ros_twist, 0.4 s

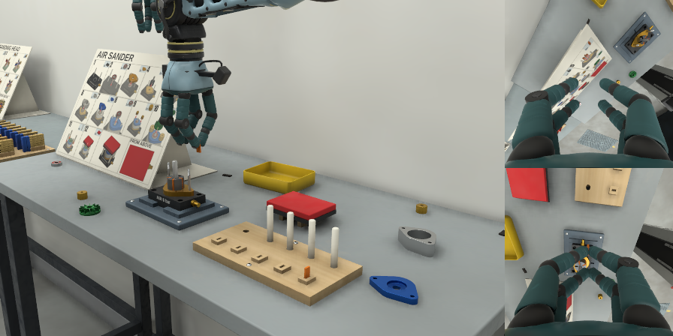R 319 -68 1037, 0 -1 -100, -99 -13 0, 0, tips 19 -7 130, 19 6 131, -19 5 131, -19 -6 131. L 442 202 1215, 0 0 -100, -76 -65 0, 28, tips 18 22 131, 19 -22 131, -19 -22 131, -19 22 131. Base. Camera -238 -785 1258, 67 68 -29, 71 -70 -1

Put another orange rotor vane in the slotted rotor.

right_twist: {linear: {x: 0.039, y: 0.167, z: -0.033}, angular: {x: 0.00, y: 0.00, z: -0.67}}
right_gripper: {position: 0.000}
right_thumb: {thumb_x: 0.000, thumb_y: 0.000, thumb_z: 0.000}
right_index: {index_x: 0.000, index_y: 0.000, index_z: 0.000}
right_middle: {middle_x: 0.000, middle_y: 0.000, middle_z: 0.000}
right_ring: {ring_x: 0.000, ring_y: 0.000, ring_z: 0.000}
left_twist: {linear: {x: 0.000, y: 0.001, z: 0.000}, angular: {x: 0.00, y: 0.00, z: 0.00}}
left_gripper: {position: 0.028}
left_thumb: {thumb_x: 0.000, thumb_y: 0.000, thumb_z: 0.000}
left_index: {index_x: 0.000, index_y: 0.000, index_z: 0.000}
left_middle: {middle_x: 0.000, middle_y: 0.000, middle_z: 0.000}
left_ring: {ring_x: 0.000, ring_y: 0.000, ring_z: 0.000}
cmd_vel: {linear: {x: 0.000, y: 0.000}, angular: {z: 0.000}}
